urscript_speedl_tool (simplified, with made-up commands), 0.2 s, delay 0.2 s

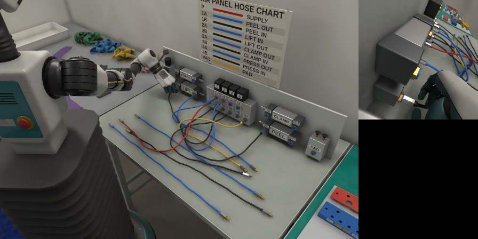R -93 822 1256, 17 97 15, 66 0 -75, 8, tips 18 31 106, 18 63 107, 6 43 73, -10 40 65, -21 39 59. Base. Camera 854, -5 63 78, 100 7 0

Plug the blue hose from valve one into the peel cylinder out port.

speedl(in_tool([0.024, 0.093, -0.158, -0.09, 0.38, 0.25]), a=5)
rq_move(217)
set_thumb([0.000, 0.000, 0.000])
set_index([0.003, -0.005, 0.000])
set_middle([0.000, 0.000, 0.000])
set_ring([0.000, 0.000, 0.000])
set_little([0.000, 0.000, 0.000])
set_base([0.000, 0.000, 0.00])
